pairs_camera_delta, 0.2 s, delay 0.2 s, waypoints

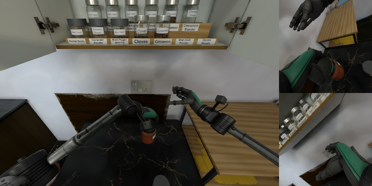R 168 13 533, -90 -11 42, 39 -64 66, 92, tips 15 -7 124, 21 100 125, 4 100 125, -13 100 122, -28 100 105. L 47 173 547, 0 81 59, -82 33 -46, 65, tips 14 -9 124, 21 -89 126, 4 -90 125, -13 -84 122, -26 -82 111. Base. Head 0 36. Camera 1530, 0 -81 -58

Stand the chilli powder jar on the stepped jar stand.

R: position x=-11 y=+120 z=+28 rotation rx=-4.6 ry=-13.6 rz=-12.2 grip=+1 thumb thumb_x=+0 thumb_y=+0 thumb_z=+0 index index_x=+0 index_y=+1 index_z=+0 ring ring_x=+0 ring_y=+0 ring_z=+0 little little_x=+1 little_y=-1 little_z=+0 | L: position x=+0 y=-1 z=+0 rotation rx=+0.0 ry=-0.4 rz=-0.3 grip=-15 thumb thumb_x=+2 thumb_y=-41 thumb_z=-10 index index_x=-1 index_y=+26 index_z=-3 middle middle_x=+0 middle_y=+15 middle_z=-2 ring ring_x=+1 ring_y=+5 ring_z=+0 little little_x=-1 little_y=-4 little_z=-2 | base forward=+0 left=+0 turn_left=+0.0
